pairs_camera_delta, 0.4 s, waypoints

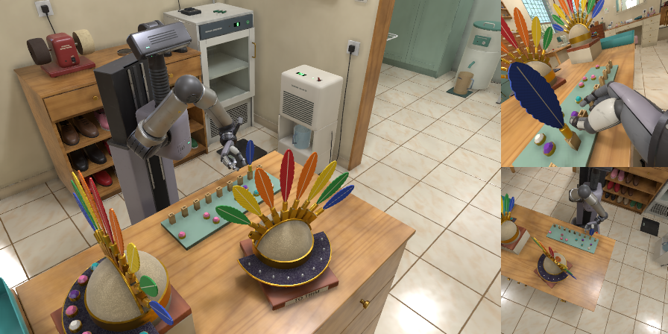R -38 -4 1301, 68 69 -25, -68 47 -56, 13, tips 13 21 104, 12 58 105, 6 36 62, -8 34 55. Base. Camera 839, -1 -81 -58

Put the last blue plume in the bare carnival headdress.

position x=+12 y=-18 z=+27 rotation rx=-2.0 ry=-1.8 rz=+1.6 grip=-1 thumb thumb_x=+0 thumb_y=+0 thumb_z=+0 index index_x=+0 index_y=+0 index_z=+0 middle middle_x=+0 middle_y=+0 middle_z=+0 ring ring_x=+0 ring_y=+0 ring_z=+0 | base forward=+0 left=+0 turn_left=+0.0
